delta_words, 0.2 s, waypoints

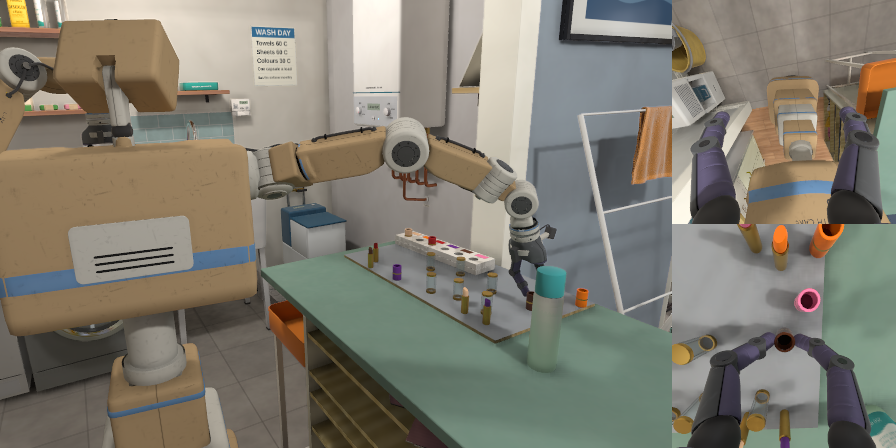R 434 454 978, 23 97 11, 42 0 -91, 19, tips 0 -17 146, 0 18 146. L -610 216 1228, 0 100 0, 93 0 36, 126, tips 0 75 146, 0 -74 147. Base. Camera 501, -1 27 96, 100 2 0

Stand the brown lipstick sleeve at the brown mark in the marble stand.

R left 20 up 40 away 40 close 15t500503499i500495499 L away 1 tipaway 0 B500500501
